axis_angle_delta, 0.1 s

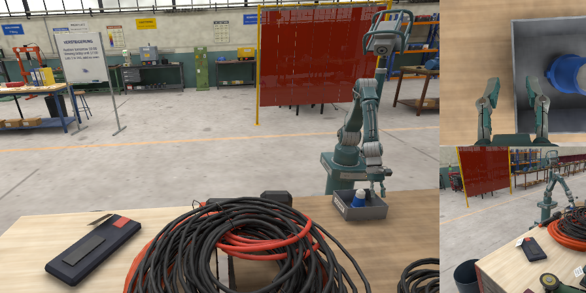R 566 -84 941, 50 5 -87, 10 -100 0, 32. Base. Camera 1551 -697 1609, -92 -6 -39, -5 100 -4

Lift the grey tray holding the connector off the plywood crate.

position: 1.0 0.0 -1.8; rotation: -0.06 -0.99 -0.15 0.2
base: 0.0 0.0 0.0
